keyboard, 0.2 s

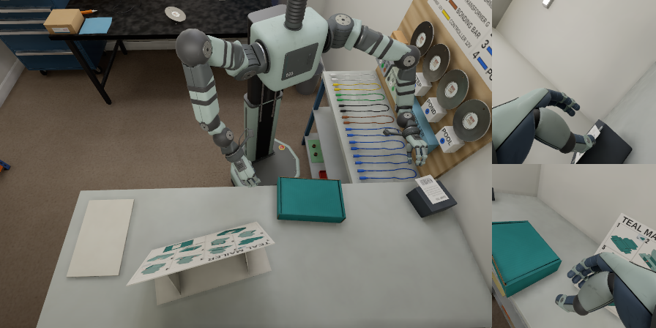R 35 842 438, 39 91 13, 31 1 -95, 30, tips 12 18 105, 18 61 106, 4 61 105, -10 61 102. L 691 895 528, 1 61 -80, 1 80 61, 44, tips 13 -11 105, 20 -68 106, 5 -67 106, -8 -33 56. Base. Camera 1874, 0 86 50, 100 0 0

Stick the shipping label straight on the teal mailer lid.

L> d17 f18 s6 k5 q6 x15 thumb 0 -2 0 index 0 3 0 middle 0 1 0
